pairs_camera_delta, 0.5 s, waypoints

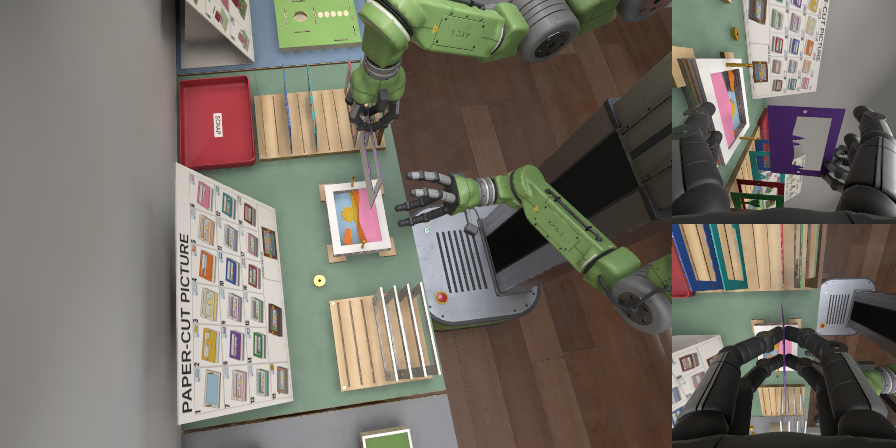R 66 -207 838, -5 34 94, 99 -11 9, 0, tips 18 -5 145, 18 6 146, -18 6 146, -18 -6 145. L 144 -46 888, -99 12 -4, 0 -34 -94, 126, tips 18 84 141, 18 -83 141, -18 -82 141, -18 82 141. Base. Camera 941, 5 -34 -94

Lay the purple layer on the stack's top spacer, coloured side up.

R: position x=+1 y=+0 z=+0 rotation rx=-0.1 ry=+0.0 rz=+0.0 thumb thumb_x=+0 thumb_y=+28 thumb_z=-19 index index_x=+0 index_y=-42 index_z=-34 middle middle_x=+0 middle_y=-41 middle_z=-33 ring ring_x=+0 ring_y=+39 ring_z=-30 | L: position x=-45 y=-76 z=-10 rotation rx=-0.6 ry=-3.0 rz=+1.3 thumb thumb_x=+0 thumb_y=-1 thumb_z=+0 index index_x=+0 index_y=+0 index_z=+0 middle middle_x=+0 middle_y=+0 middle_z=+0 ring ring_x=+0 ring_y=+0 ring_z=+0 | base forward=+0 left=+0 turn_left=+0.0
